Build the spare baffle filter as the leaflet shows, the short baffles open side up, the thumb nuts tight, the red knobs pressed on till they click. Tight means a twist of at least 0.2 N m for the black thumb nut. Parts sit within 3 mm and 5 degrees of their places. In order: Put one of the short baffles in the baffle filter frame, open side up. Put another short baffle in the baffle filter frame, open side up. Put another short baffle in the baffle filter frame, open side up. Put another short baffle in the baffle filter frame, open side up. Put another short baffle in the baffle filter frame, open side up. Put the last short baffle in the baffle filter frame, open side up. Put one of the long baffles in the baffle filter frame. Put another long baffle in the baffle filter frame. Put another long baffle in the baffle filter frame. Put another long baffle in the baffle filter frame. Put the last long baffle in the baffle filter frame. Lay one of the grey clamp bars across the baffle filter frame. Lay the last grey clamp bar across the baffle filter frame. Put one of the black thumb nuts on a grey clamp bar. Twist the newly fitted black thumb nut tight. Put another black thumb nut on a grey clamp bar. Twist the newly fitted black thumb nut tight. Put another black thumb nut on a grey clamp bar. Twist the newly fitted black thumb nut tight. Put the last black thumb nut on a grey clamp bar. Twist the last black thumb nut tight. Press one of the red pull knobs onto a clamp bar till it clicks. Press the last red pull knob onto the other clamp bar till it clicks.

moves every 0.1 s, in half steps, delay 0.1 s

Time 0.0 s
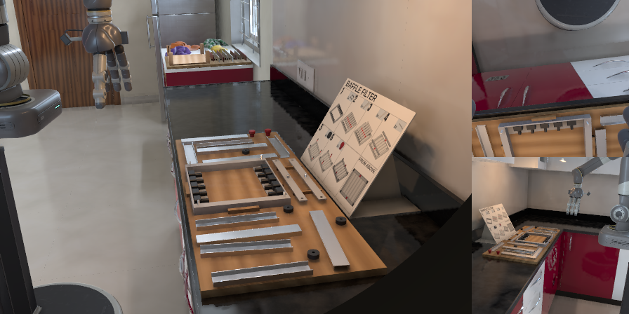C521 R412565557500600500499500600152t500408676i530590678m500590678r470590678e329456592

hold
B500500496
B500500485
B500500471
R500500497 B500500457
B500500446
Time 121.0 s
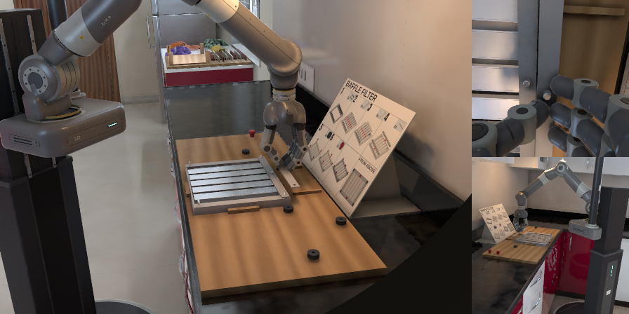C521 R522616561501600500598499518000t500486676i530509678m500509677r470509678e444487545

R396488483
R396496483
R395500482
R394500481
R395500482
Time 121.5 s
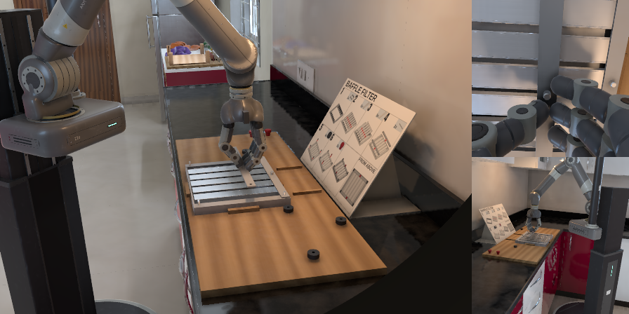C521 R496615557501600500598499518000t500486676i530509678m500509677r470509678e430475544

R398502485
R404506485
R421510487
R440514490
R467518493
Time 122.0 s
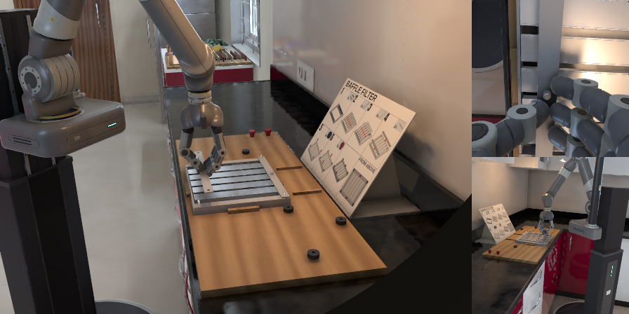C521 R471616553501600500598499518000t500486676i530509678m500509677r470509678e415466545

R487516499
R497510500
hold
hold
hold
R494502500
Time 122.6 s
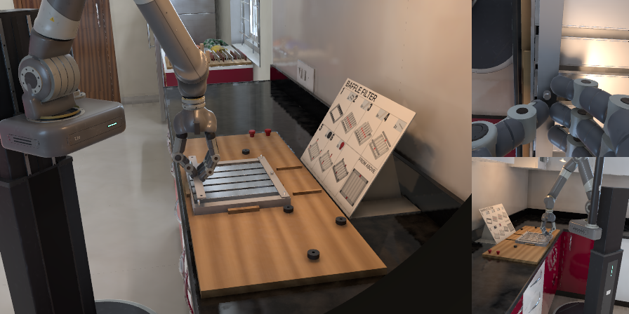C521 R468619552500600500598500518000t500486676i530509678m500509677r470509678e415466544

R487506499
R489506497500498500500
R494506497
R499506499
R500506500
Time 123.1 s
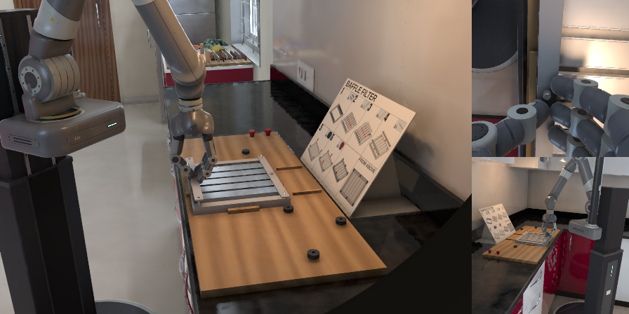C521 R466621552500600500598500519000t500486676i530509678m500509677r470509678e416467544

R500506500
R500506500
hold
hold
hold
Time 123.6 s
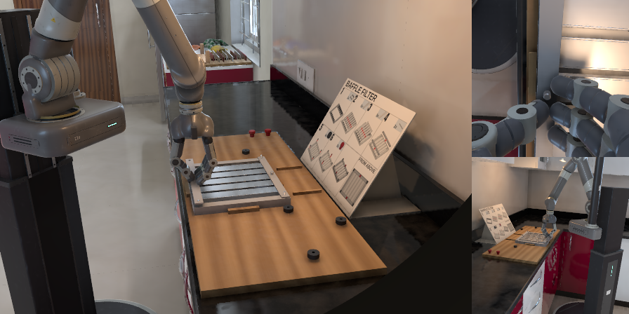C521 R466622552500600500598500518000t500486676i530509678m500509677r470509678e417467544

hold
R499500499500498500500
R497500500
R496500501500498500500
R499500501
R501500501500500500500
R503498503500502500500
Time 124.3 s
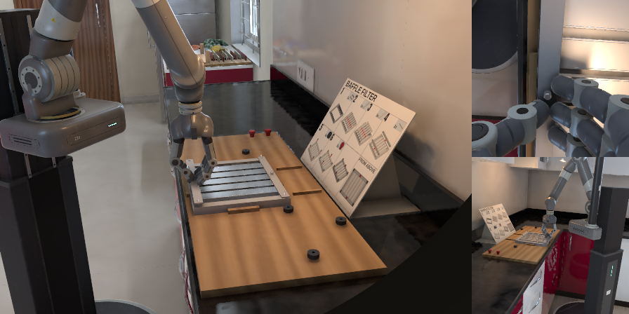C521 R466622552500600500598500519000t500487675i530509678m500509677r470509678e417467544

R504498501500502500500
R503500500500502500500
R503500497
R500500497500500500500
R499500499500498500500
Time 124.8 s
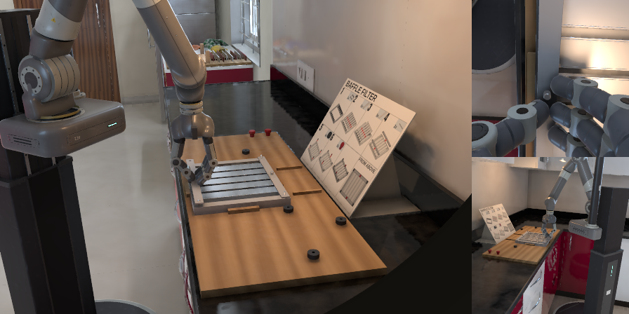C521 R466622552500600500598500518000t500487676i530509678m500509677r470509679e417467544

hold
R499502501
hold
hold
hold
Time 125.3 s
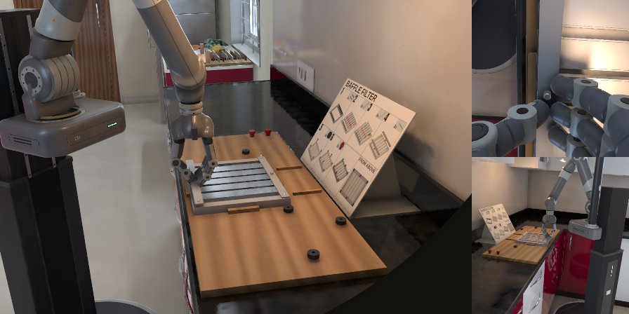C521 R466623552500600500598500518000t500487676i530509678m500509677r470509679e418468544

R499502501499500499500
R499506501497500497500
R497508500
R499508499
hold
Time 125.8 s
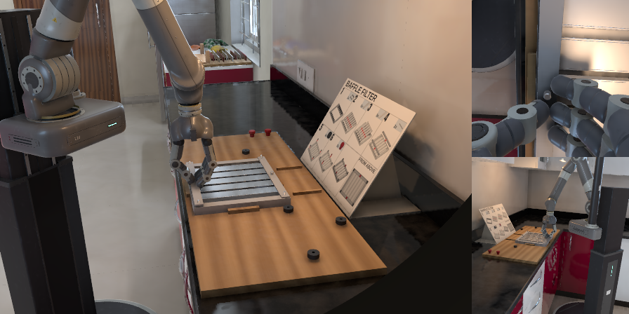C521 R466624552501600499598499518000t500487675i530509678m500509677r470509679e418468545

hold
hold
Rt500516492i500493496m500493497r500491496
Rt500508496i500499498m500499498r500498497
Rt500498499i500505499m500505500r500505499
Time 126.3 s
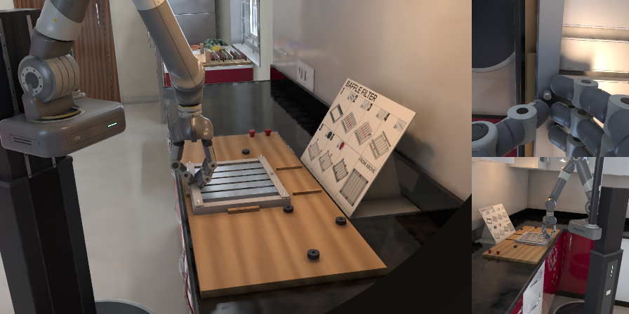C521 R466625552501600499598499518000t500487675i530509678m500509677r470509679e419468545

Rt500494501i500507501m500507501r500508500
Rt500492501i500507501m500508501r500508500
Rt500494501m500504501r500505501
Rt500497500i500502500
hold
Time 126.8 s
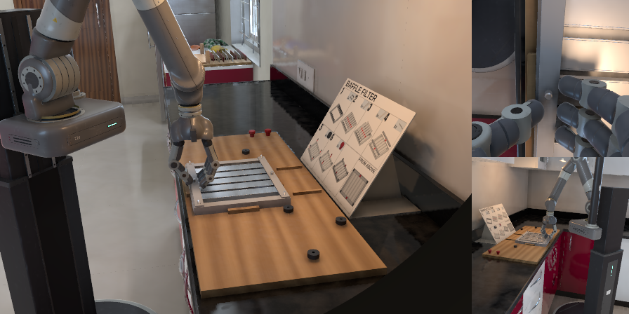C521 R466625552501600499598499518013t500481676i530517678m500517678r470518678e419468545

R500496500
R500488500r500499500
R504476499
R513466493
R520468488
R520478488
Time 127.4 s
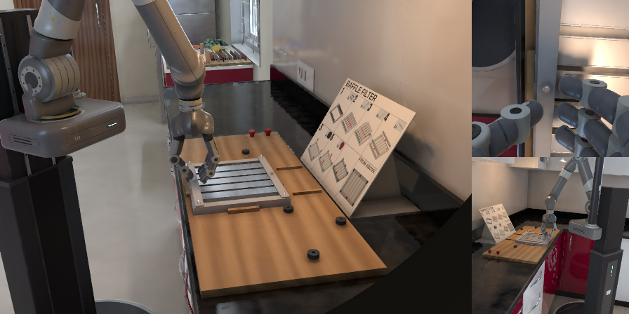C521 R467619551502600499598499518013t500480676i530517678m500517678r470517678e414466545

R514490491
R508496497
hold
hold
hold
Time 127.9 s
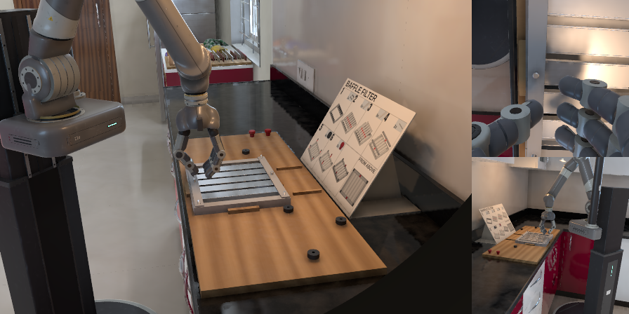C521 R470617550501600499598499518013t500480676i530517678m500517678r470517678e414466544

Rt500497502i500505502m500504501r500506502
Rt500479507i500522505m500521506r500530506
Rt500457508i500572500m500547506r500560503
Rt500439501i500584490m500561500r500583488
Rt500446495i500575479m500552494r500570481
Ri500545476m500532493r500545480
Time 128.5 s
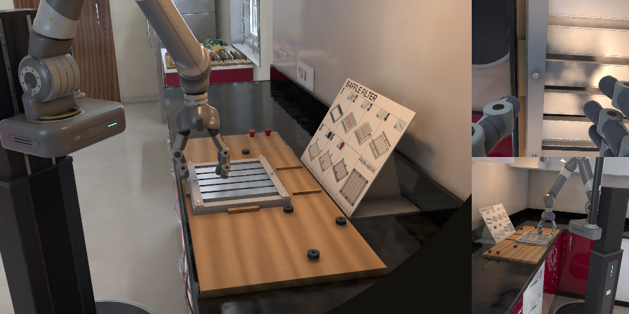C521 R470617550501600499598499518090t500445684i530577683m500558685r470572683e414466544

Rt500481494r500525484
Rt500489496i500512490r500513490
Rt500494498r500509492
R499494499t500506499m500492500r500504496
R500482500t500512500m500489500
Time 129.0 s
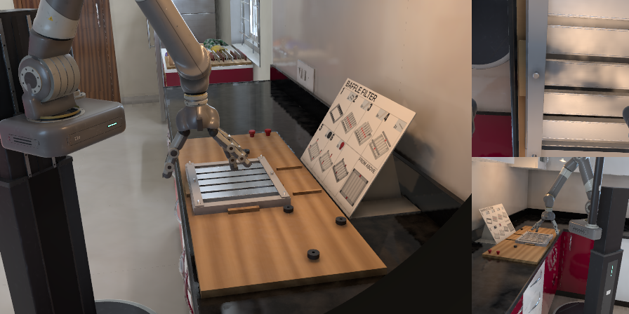C521 R470617550501600499598499518152t500408676i530623658m500590678r470622659e414466544

R513480493500496500500m500489499
R535486481500490500500t500509499m500490499
R562494468501482499500t500507499m500489499
R583498458501474499500t500507499m500488500
R595500450500470500500t500507500m500488500
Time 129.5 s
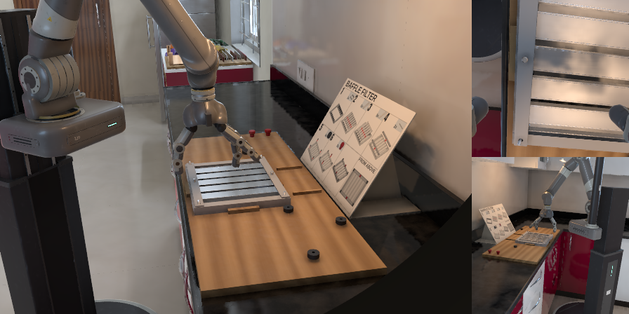C521 R480613545502600500596498529124t500424676i530624657m500571678r470624657e417468539

R602502446500468500500t500507500m500487500
R607502445501466499500t500508500m500488500
R607500445503466497500t500508500m500488500
R602502446500468497500t500509500m500488500
R595506450500470497500t500509500m500488500
